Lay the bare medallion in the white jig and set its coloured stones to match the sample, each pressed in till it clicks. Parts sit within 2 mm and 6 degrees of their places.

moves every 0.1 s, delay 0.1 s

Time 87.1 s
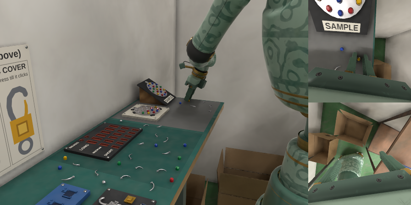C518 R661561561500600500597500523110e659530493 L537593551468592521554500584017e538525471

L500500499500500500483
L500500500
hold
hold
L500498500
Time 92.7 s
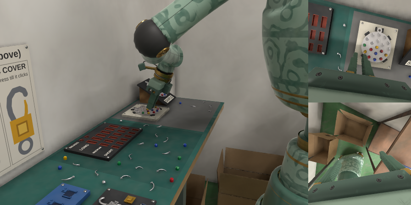C518 R661561561500600500597500523110e659530493 L496583490465592517543499590013e497507412

L514500450499503500500e486464476
L514500450499503500500
L514500449
L514500449500502499500
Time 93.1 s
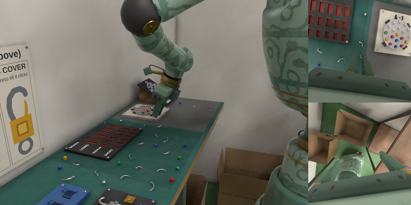C518 R661561561500600500597500523110e659530493 L502583468466592518546500589013e492492403

L514499450500503499500
L514499450499503500500
L513500451499502500500
L513501451500502500500
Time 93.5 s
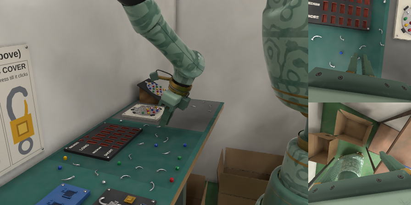C518 R661561561500600500597500523110e659530493 L508583447467592519550500587013e488478404

L513501451500502500500
L513506455500503500500e502500493
L511512461e506509486
L508514471500502500500
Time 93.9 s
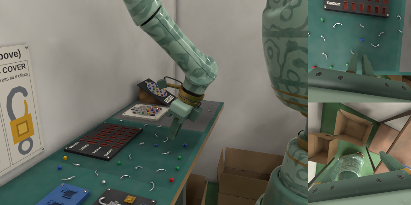C518 R661561561500600500597500523110e659530493 L513585427468592521553499585013e489478401

L506512481
L503507490499501500500
hold
hold
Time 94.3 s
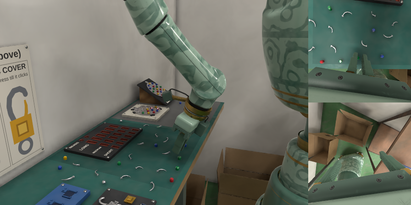C518 R661561561500600500597500523110e659530493 L515590420468592521555499584013e491481397

hold
hold
L500504500500500500504
L500509500
L501510500
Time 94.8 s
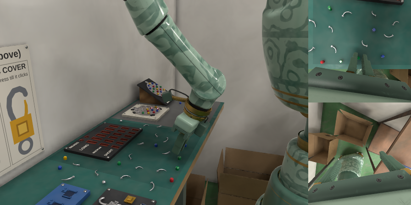C518 R661561561500600500597500523110e659530493 L515591420468592521555500584017e492482396

L501509500
hold
hold
hold
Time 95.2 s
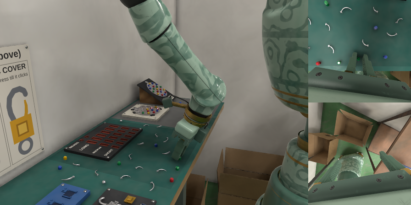C518 R661561561500600500597500523110e659530493 L515594420468592521555500584017e493484394

L500500499500500500483
hold
hold
hold
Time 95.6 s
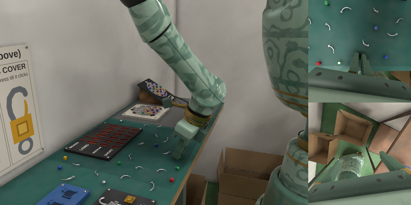C518 R661561561500600500597500523110e659530493 L515594420468592521555500584008e493484394

L500496500
L500489500
L498483507
L496480519500499500500
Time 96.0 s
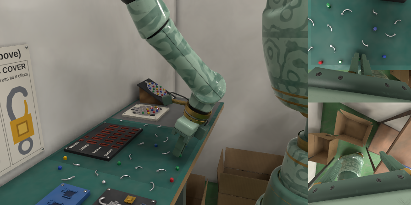C518 R661561560500600500597500523110e659530493 L515590421468593521555500584008e491481398

L493481532500498500500
L491486544500497501500
L489492551
L489496554500498500500
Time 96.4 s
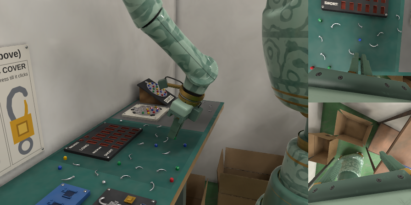C518 R661561561500600500597500523110e659530493 L511584438467592520552500586008e488478404

L489499555501497499500
L489500555501497500500
L488500554500498500500
L489500554500498500500
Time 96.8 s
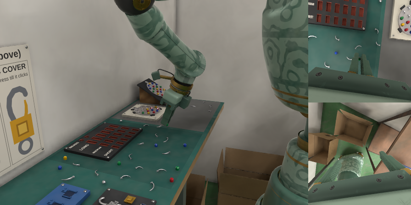C518 R661561561500600500597500523110e659530493 L506583462467592518548500588008e491491403

L489500555501498500500e512539516
L489499555501497500500
L489499555
L489500554500498500500
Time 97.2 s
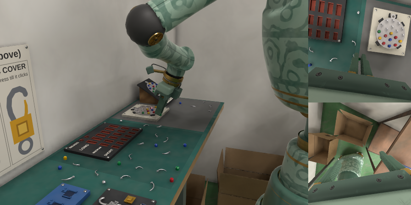C518 R661561561500600500597500523110e659530493 L501583486466593517545500589008e497508412

L489500554500497500500
L489499555501497500500
L489500552501498501500
L490503547501498501500
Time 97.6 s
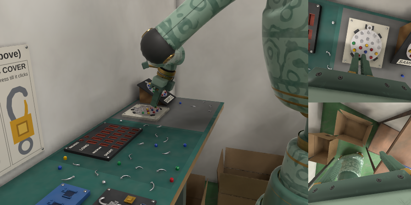C518 R661561561500600500597500523110e659530493 L497583509466593515542500591008e505519430

L492505539501497501500
L493506529
L495505517
hold
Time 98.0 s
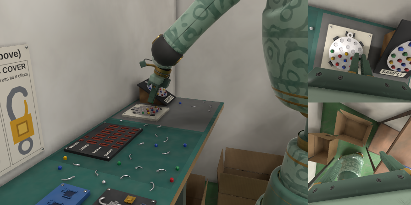C518 R661561561500600500597500523110e659530493 L494586523466593515539500592008e510522443

hold
hold
hold
L500500500
L500501500
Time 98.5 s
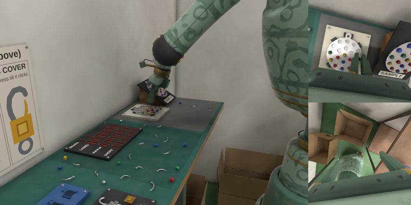C518 R661561561500600500597500523110e659530493 L494586523465593515539499592008e510522443

L500505500
L500509500
L500510500
L500509500
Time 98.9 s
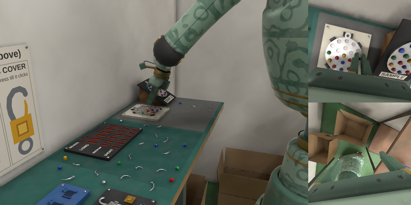C518 R661561561500600500597500523110e659530493 L494589523465593515539500592008e511523444

L499510500
L499511500
L499507500
L500503500
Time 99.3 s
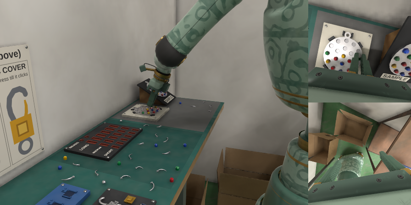C518 R662561560500600500597500523110e659530493 L494590523465592516539499592008e512523444

L501501500
hold
hold
hold
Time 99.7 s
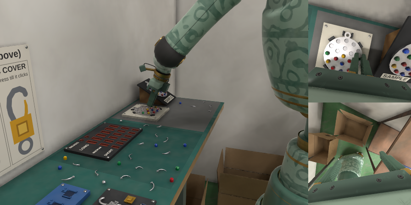C518 R662561560500600500597500523110e659530493 L494590523465592515539500592008e512523444

L501501500500500500510
L501501500500500500506
L500501500
hold
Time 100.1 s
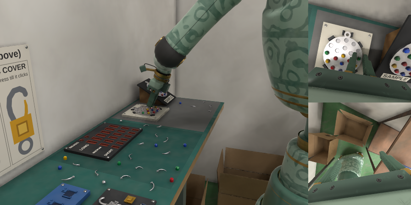C518 R661561561500600500597500523110e659530493 L494590523465592515539500592018e512523444

hold
hold
hold
hold
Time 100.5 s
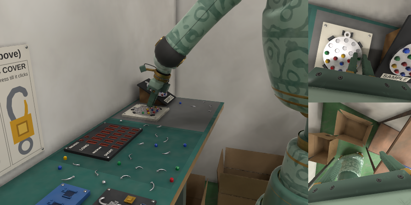C518 R661561561500600500597500523110e659530493 L494590523465592515539500592014e512523444

L500499500
L500493500
L500487498500499500500e493495497
L498485486500496500500
L495487472500492500500
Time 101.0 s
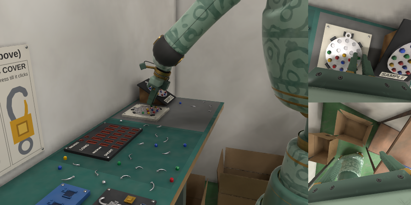C518 R661561561500600500597500523110e659530493 L493586521464592514537500593014e509522442

L492491458500488499500
L491494450500485499500
L490497446499484500500
L490499445499483500500
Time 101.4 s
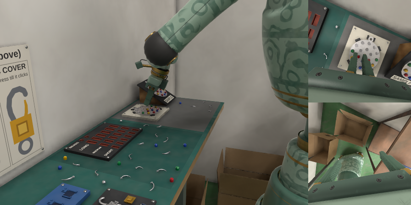C518 R661561561500600500597500523110e659530493 L490583501463593507517499598014e504518426

L491500445500483500500
L491501445500484500500e487476465
L490500445499484500500
L490500445499483500500
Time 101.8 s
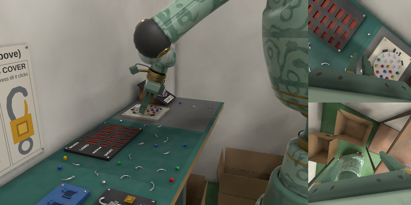C518 R661561561500600500597500523110e659530493 L486583478462593499493499600014e498508411

L490500445499483500500
L490500444499483500500
L490500444499483500500
L491500446500484499500e494465481
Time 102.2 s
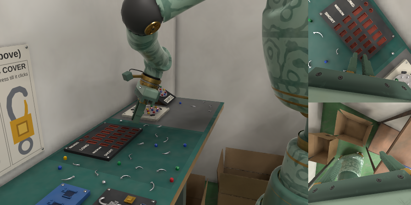C518 R661561561500600500597500523110e659530493 L481583454464593489469499595014e493492400

L492500447500484499500e510485466
L491499446499484500500e528506451
L490499444499484501500e541518447
L490501445499484501500e546522453
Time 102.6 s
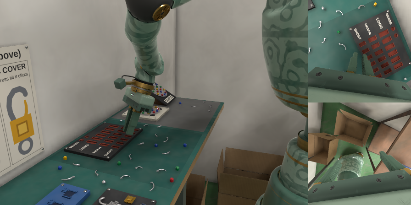C518 R662561561500600500597500523110e660530493 L477583432469593482448499585014e503492382

L491506450499484501500e545524465
L492511457499484501500e540526478
L495514468499487501500e532525489
L498514478499491500500e524522496
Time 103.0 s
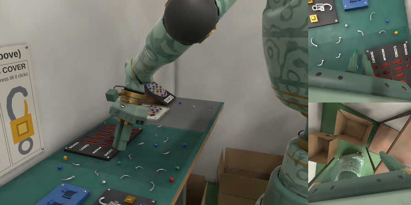C518 R661561561500600500597500523110e660530493 L474587413473593474430499571014e519501371

L500508489500495500500e513513499
L500503497e505505500
hold
hold
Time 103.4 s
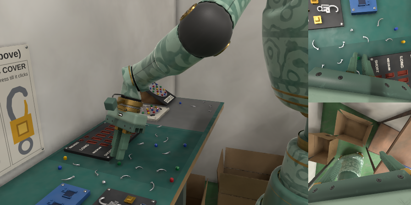C518 R661561561500600500597500523110e660530493 L473589410474593473427499568014e523505371

L501500500
hold
L500502500500500500503
L500507500
L500510500
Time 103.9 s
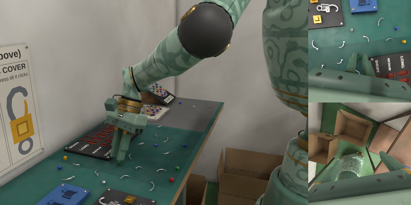C518 R661561561500600500597500523110e660530493 L473591410474593473427499568017e523505371

L500509500
L500506500
hold
L501501500
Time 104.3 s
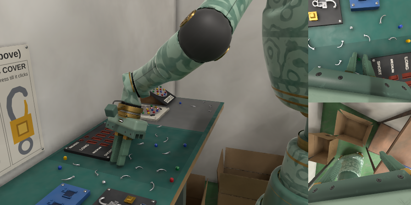C518 R661561561500600500597500523110e660530493 L473594410474593473427499568017e523507372

hold
L500500500
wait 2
L499499500
hold
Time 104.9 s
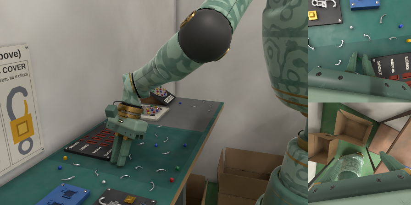C518 R661561561500600500597500523110e660530493 L473594411474593473427499568017e523507372

hold
hold
L500500500500500500483
hold
hold
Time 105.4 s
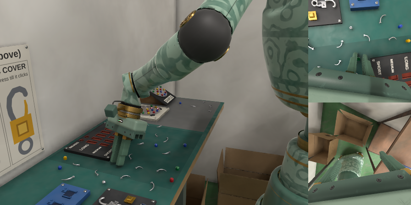C518 R661561561500600500597500523110e660530493 L473594411474593473427499568008e523507373

hold
L500496499
L500489500
L501483507500502500500e507503497
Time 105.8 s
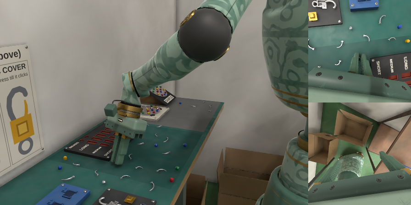C518 R661561561500600500597500523110e660530493 L473592411474593473427499568008e523506372

L503480517500506500500e506506500
L504482530500511500500
L504486542500515500500
L505492549500517500500
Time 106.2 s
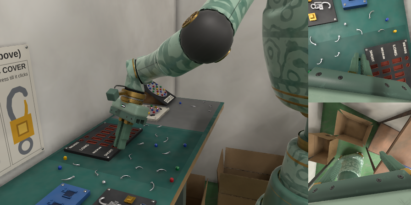C518 R662561561500600500597500523110e660530493 L475584423470593478438499578008e522508374

L506496552500518500500
L506499553500518500500e480508527
L506500553500518500500e480508529
L506500552500518499500e483509530
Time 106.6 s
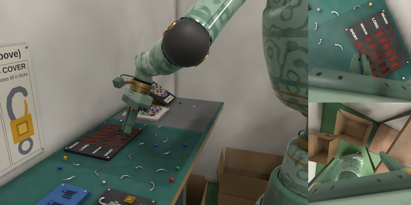C518 R661561561500600500597500523110e660530493 L477583445465592485461500592008e514512386

L507499552501518499500e486510531
L507499553501518500500e489510532
L506500552501517500500
L506500552501517499500
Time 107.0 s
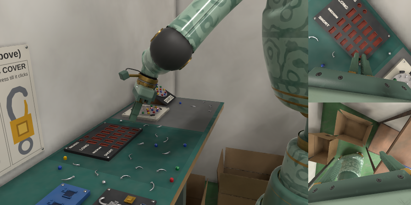C518 R661561561500600500597500523110e660530493 L480583468462592495486500599008e509517400

L507500553501518499500
L507500553501518500500
L507500552501518500500
L507501550501518500500
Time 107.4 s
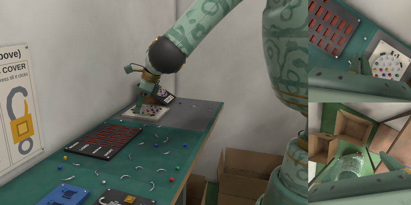C518 R661561561501600500597500523110e660530493 L483583491462593505513500599008e508522416

L506504546501518500500
L505506539501516500500
L505506529501513499500
L503505517501508499500
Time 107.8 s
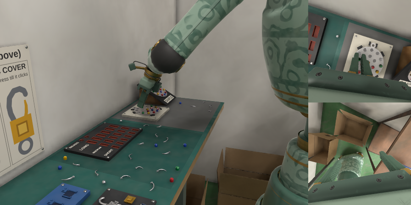C518 R661561561500600500597500523110e660530493 L485585508465593514536500593008e510524428

L502502507501504500500
L501501501500501500500
hold
hold
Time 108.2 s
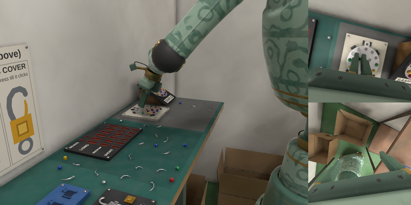C518 R661561561500600500597500523110e660530493 L485586509465593515539500592008e510524430

L501505499
L501510499
L500511500
L499509500
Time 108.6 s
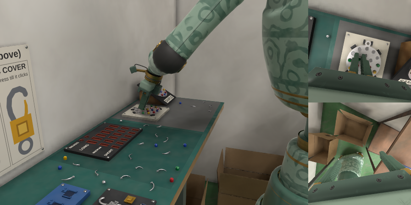C518 R661561561500600500597500523110e660530493 L485590509465593515539500592008e511525430

L499509500
L499511500
L499507500
L500501500
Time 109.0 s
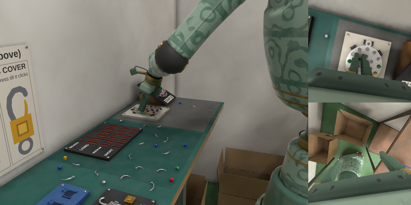C518 R662561560500600500597500523110e660530493 L485590509465592515539500592008e511525431

L500500500
hold
L500500500
hold
